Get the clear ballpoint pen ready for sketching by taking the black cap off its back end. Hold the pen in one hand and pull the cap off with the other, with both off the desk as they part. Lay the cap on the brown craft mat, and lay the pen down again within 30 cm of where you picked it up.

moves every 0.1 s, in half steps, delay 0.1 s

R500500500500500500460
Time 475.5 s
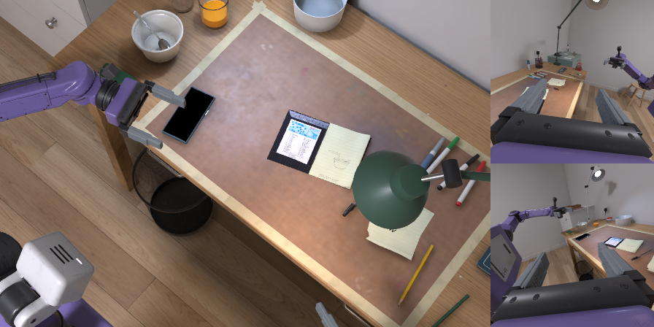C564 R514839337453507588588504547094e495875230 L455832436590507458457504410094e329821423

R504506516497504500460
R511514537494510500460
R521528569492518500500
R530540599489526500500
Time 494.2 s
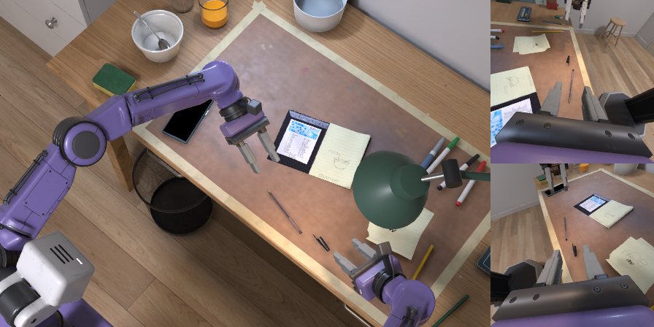C564 R544873382452555568582500557041e524805285 L504873431548555432418500443039e408826424

hold
hold
hold
hold
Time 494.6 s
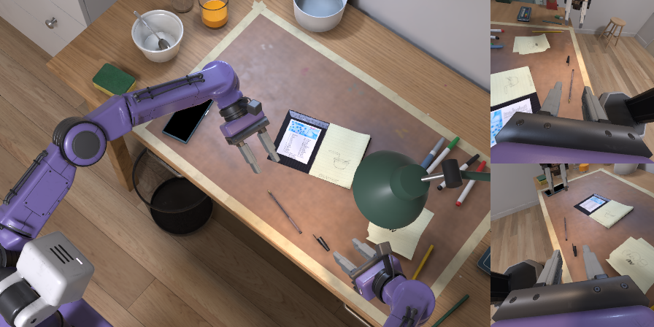C564 R544873382452555568582500557041e524805285 L504873431548555432418500443039e408826424

hold
hold
hold
hold
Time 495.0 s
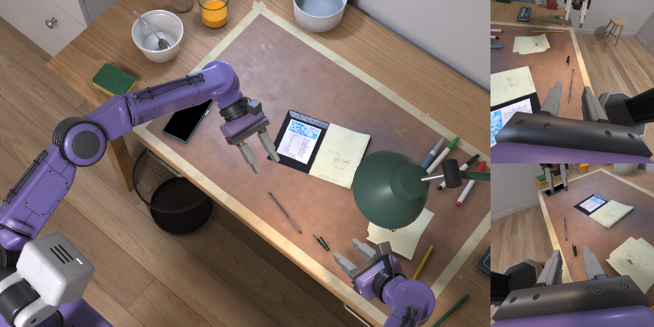C564 R544873382452555568582500557041e524805285 L504873431548555432418500443039e408826424

done
